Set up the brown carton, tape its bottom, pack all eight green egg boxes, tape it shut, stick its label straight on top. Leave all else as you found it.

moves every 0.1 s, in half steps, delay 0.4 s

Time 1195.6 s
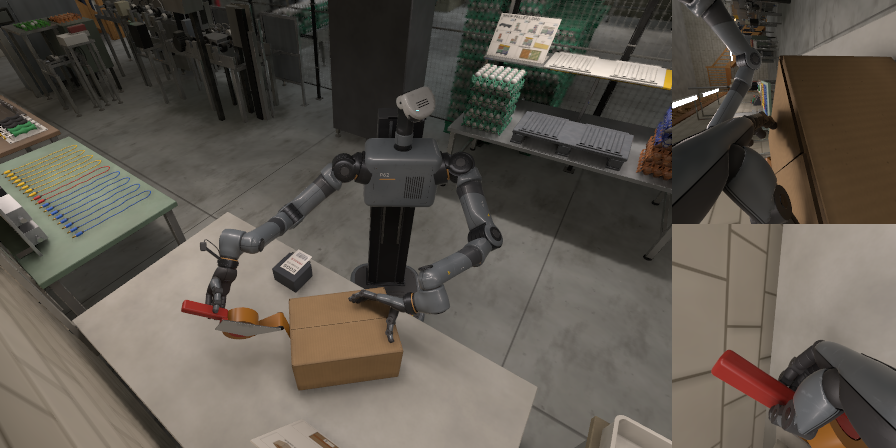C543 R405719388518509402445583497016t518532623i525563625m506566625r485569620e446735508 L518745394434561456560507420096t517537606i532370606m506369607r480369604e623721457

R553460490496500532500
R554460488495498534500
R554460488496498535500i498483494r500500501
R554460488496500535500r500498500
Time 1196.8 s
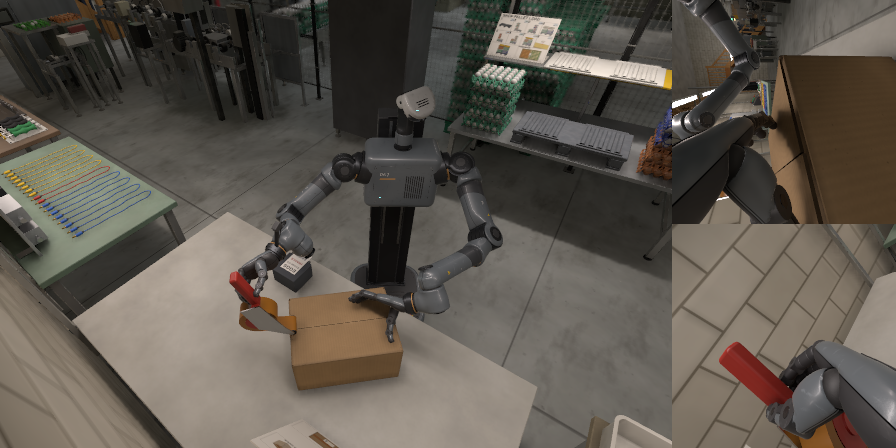C543 R439694385511510401402520492015t522532623i525564625m506563625r486566620e446733507 L518745394434561456560507420096t517537606i532370606m506369607r480369604e623721458

R551492499497498530500t502527489r500498500
R550492500497498530500e494492501
R546500499498500526500
R537508498498500519500
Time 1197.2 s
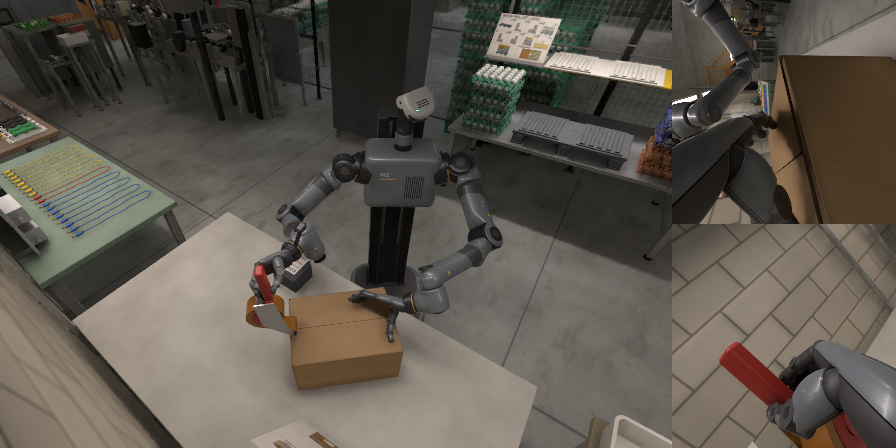C543 R450692386508509401400497492015t521532623i525564625m506563625r486564620e446734507 L518745394434561456560507420096t517537606i532370606m506369607r480369604e623721457

R531516496499498512500
R530518497500498510500
R527516498500500507500t500527489r500498500
R524512498499500504500
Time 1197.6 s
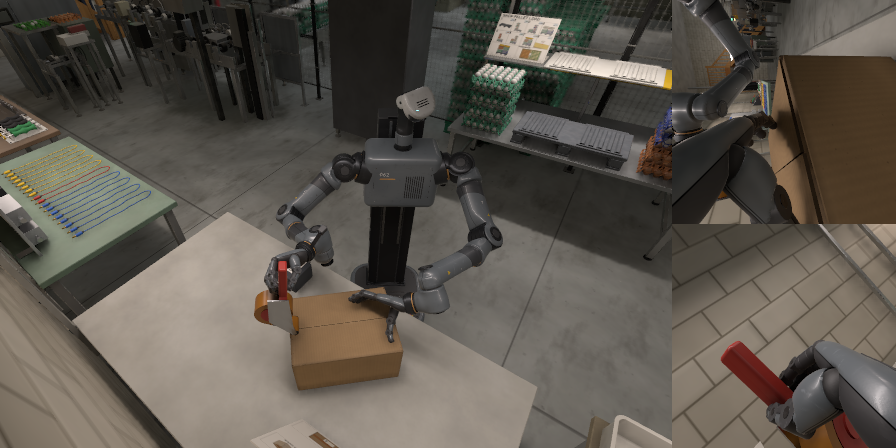C543 R461691388506508401403477492015t521532623i525564625m506563625r486563620e446734507 L518745394434561456560507420096t517537606i532370606m506369607r480369604e623721457

R524512495e502500497
R524514495
R524516495
R526518495
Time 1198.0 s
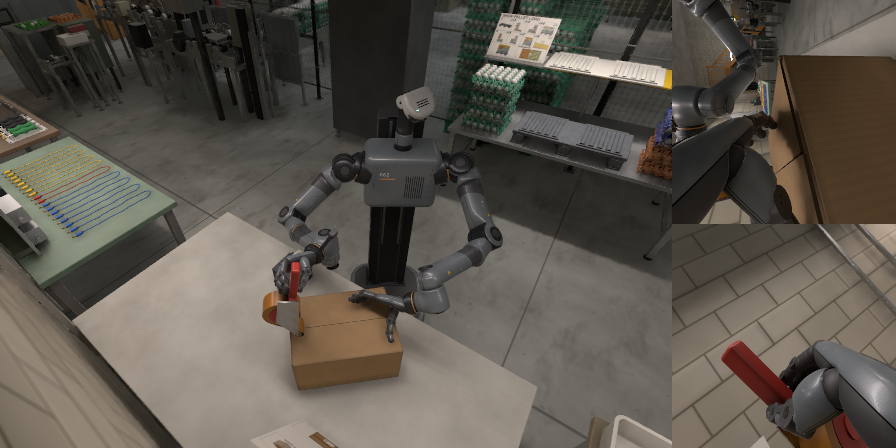C543 R467693389506507400405470492015t521532623i525564625m506563625r486562620e448736507 L518745394434561456560507420096t517537606i532370606m506369607r480369604e623721457

R528518493
R529518492t501527489r500495498
R529518492
R529516495e510506487
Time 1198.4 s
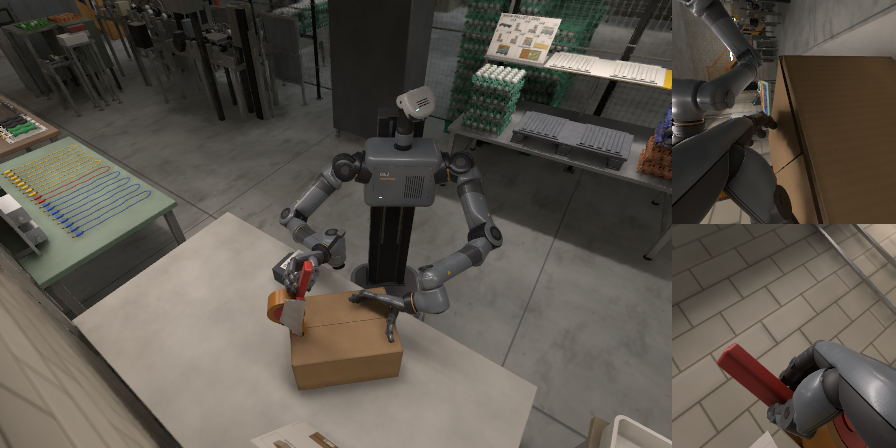C543 R473693390506507400405469492016t520532623i525564625m506564625r486564621e449736505 L518745394434561456560507420096t517537606i532370606m506369607r480369604e622721457

R532514494
R532512494i499486495m500491497r501493498
R525510494
R510510493
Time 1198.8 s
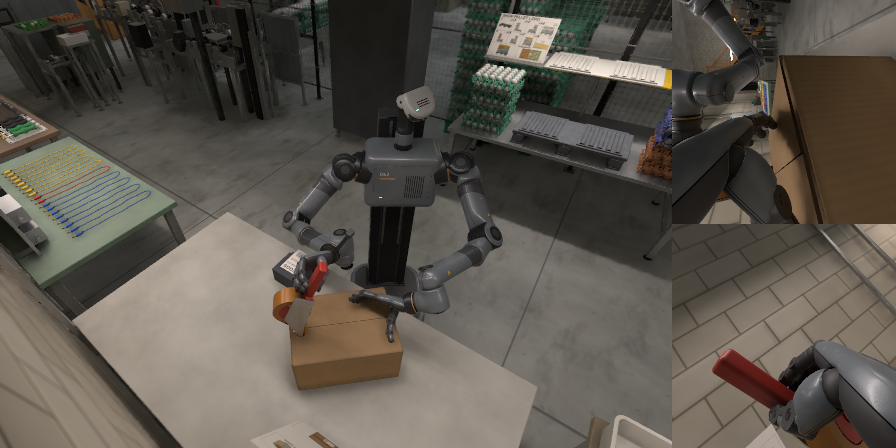C543 R479694390506507400405469492016t517531623i525562624m506565625r486567621e452738503 L518745394434561456560507420096t517537606i532370606m506369607r480369604e622721457

Rt506529489r501493498
hold
Lt515499501
R511510496
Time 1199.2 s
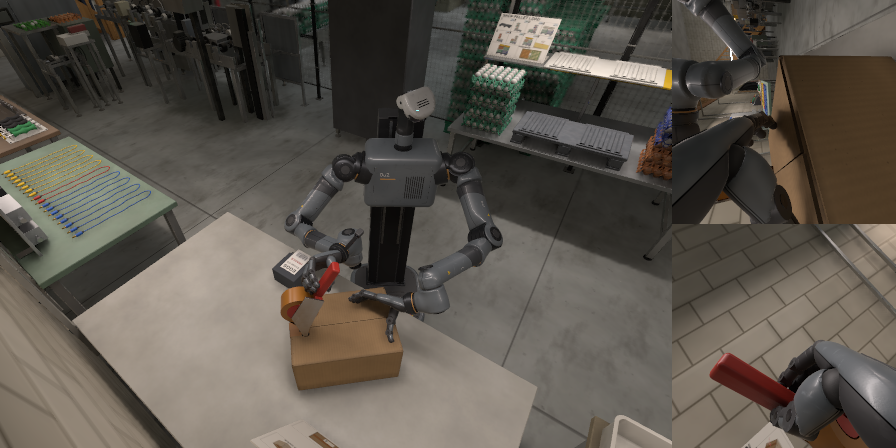C543 R485695391506507400405469492016t515530623i525561624m506565625r486568621e455739500 L518745394434561456560507420096t517537606i532370606m506369607r480369604e622722457

R533510500
R550508503t507529489i499487495e522508481 L514522498
R556508505e524506478 L532494501
R557506508 L557466498501492498500t514499501
R563504510500498497500 L576440490501484498500i500500501e571478509
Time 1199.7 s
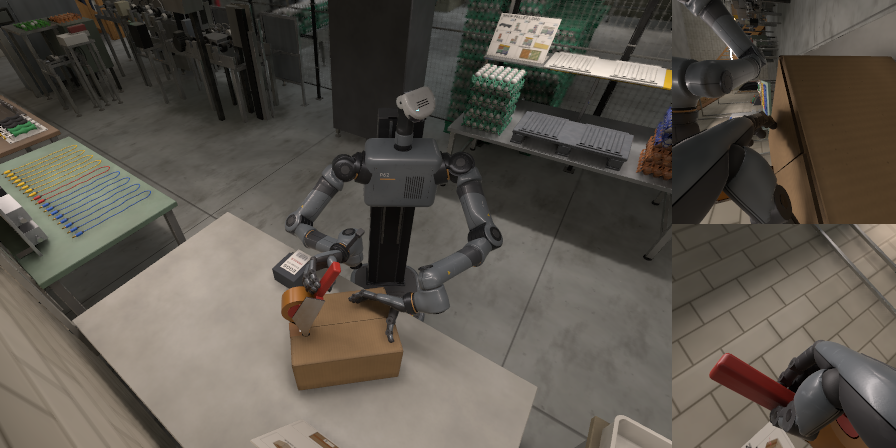C543 R487695391506507400405469492016t515530623i525561624m506565625r486568621e455740500 L518745394434561456560507420096t517537606i532370606m506369607r480369604e622722457

R564504511t509529488 L579428482500478497500t498500500i500498499
R558504513 L571426476498476496500t491501499i500498498
R552506511 L562428472500476497500t490501499
R552506507e535504477 L560428468500476497500t491501499i500499499
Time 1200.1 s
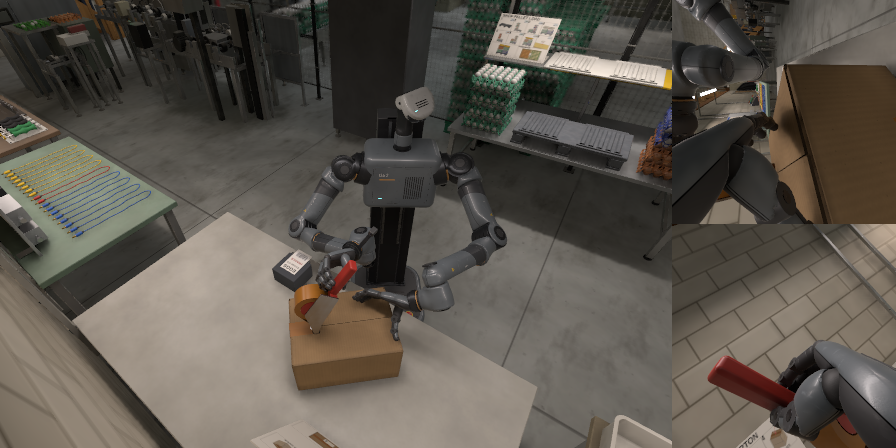C543 R497695393506508400405469492016t515530624i525561624m506565625r485569621e460741495 L524742394436563455561506421096t528536607i532373608m506369607r480369604e628721458

R555506504e535502474 L562426464498476499500
R558506503e539502475 L562426464498476499500t496500500
R558506503e541504479 L563428467500474500500
R556506505e541502479 L563426467500474500500t499500500
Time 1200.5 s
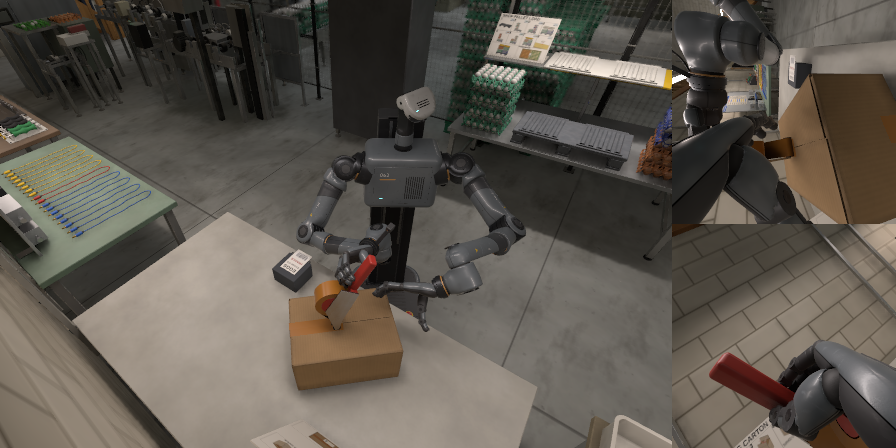C543 R510695397507507400406468491016t517530623i525562624m506565625r486568621e468744491 L541726390446564445574504433096t523537607i532371607m506369607r480369604e641714460

R555508504 L563428470499474502500
R555506504 L566428472499472502500
R558506503 L568430476500470503500
R558506503501500496500 L572430482499470504500
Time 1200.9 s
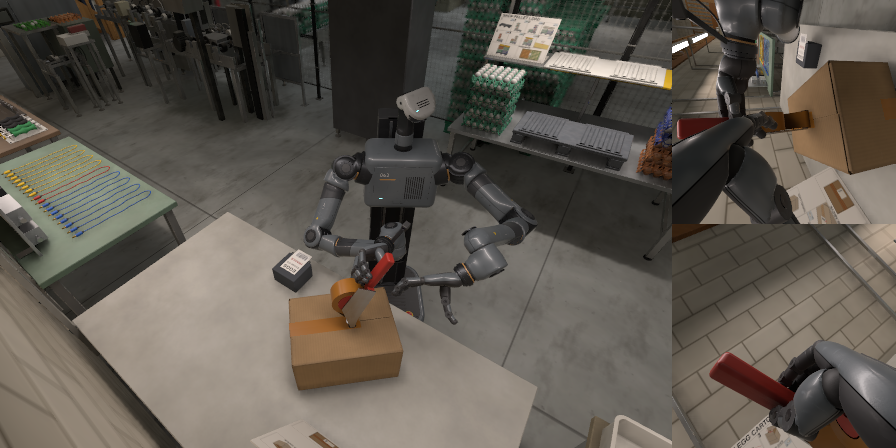C543 R522695398507507400406468491016t517530623i525562624m506565625r486568621e476743485 L554710382458564435585503448096t517537606i532370606m506369607r480369604e648706461

R556506505t508529489r501492497e543496483 L564440488499474504500e531470521
R555506504e547498488 L553452493499480504500
R555508504e553504493 L535470497499486502500
R555508504 L514488498
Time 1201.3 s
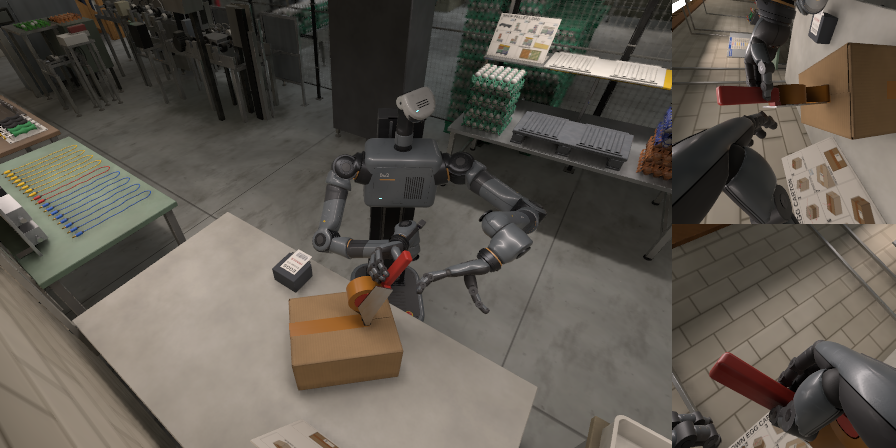C543 R534695400507507400406468492016t517530623i525562624m506565625r486568621e485744481 L569694376472563428594504467096t517537606i532370606m506369607r480369604e654698464

R556508502 L501498498500498500500
R556506502
R555510504502500504500t509529489r501493498e544500501
R554514505498500519500
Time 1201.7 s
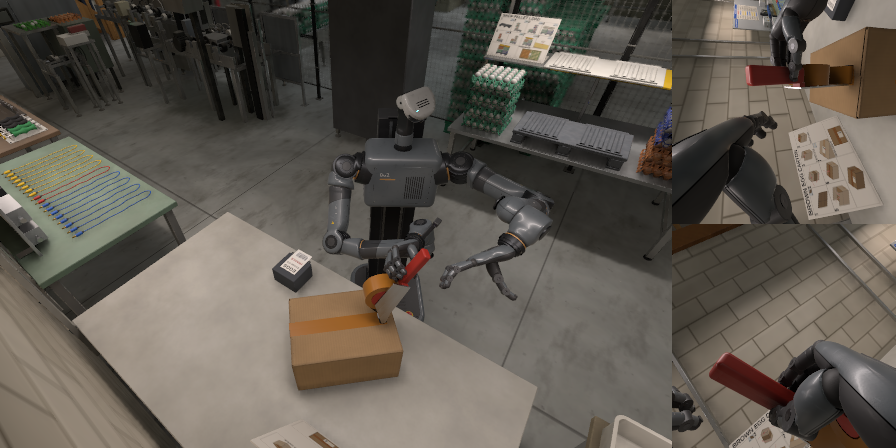C543 R546695401507506400405468492016t517530623i525562624m506565625r486568621e495743478 L581683374482562424598507482096t517537606i532370606m506369607r480369604e659693468

R551514506495500529500t500527489i498481493m500496498r500501501
R548516506496500535500t497527489m500497499
R548518506496500535500
R550516507496498535500
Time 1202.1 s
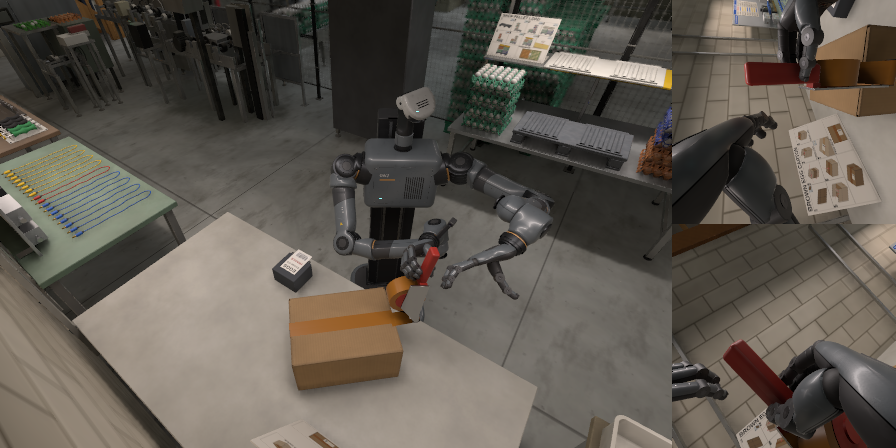C543 R558696402506507400406467492015t524532624i525565625m506561624r486562619e505742477 L581683374483562424598507483096t517537606i532370606m506369607r480369604e659693468

R550516507496498535500t497526489r500499500
R551518506498500536500
R547522508496500535500
R541532506496498535500e499488492
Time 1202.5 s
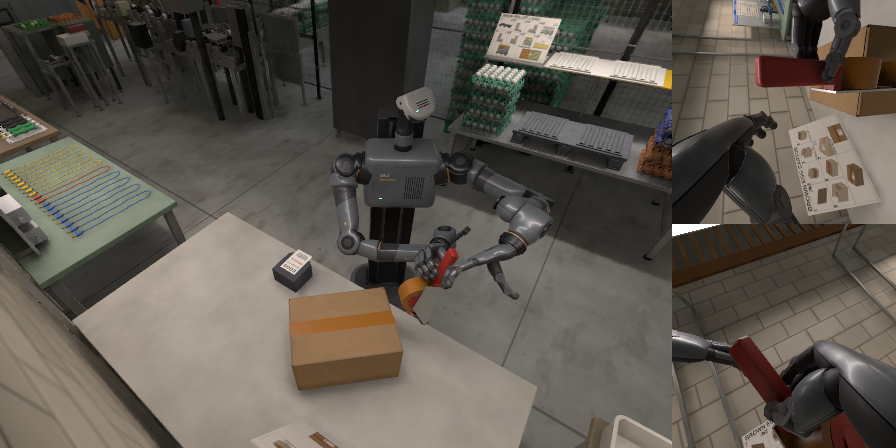C543 R569700404504505400416446494015t524532624i525565625m506561624r486562620e508740476 L581683374483562424598507483096t517537606i532370606m506369607r480369604e659693468

R536538505496498535500t496526489
R533542503496500535500
R534542505496500535500 L489508504503500500500
R535540507496500535500 L471520508506500499500
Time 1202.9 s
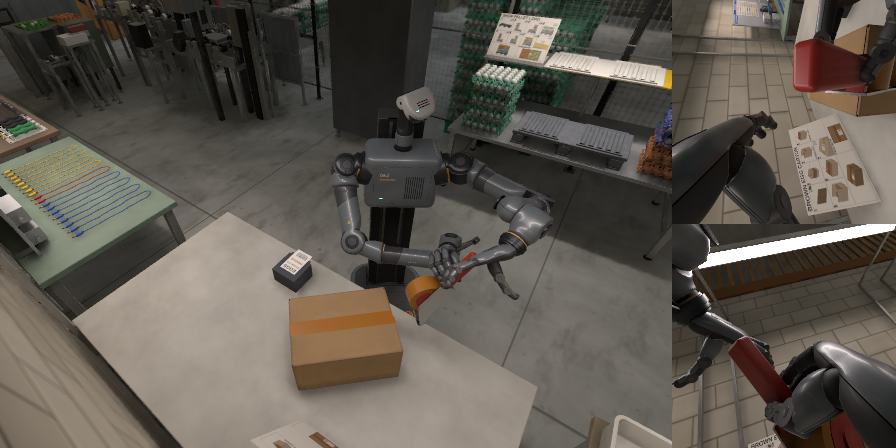C543 R580704405503503400433426495015t523532623i525565625m506561625r486562620e510738474 L582683374483562424598507483096t517537606i532370606m506369607r480369604e659693468

R535540507497498533500t495526489 L445534513511502498500
R535540504497498533500 L424544518515502496500
R528544503496500535500 L410548522516500495500
R518550503497500533500 L406548524516500495500
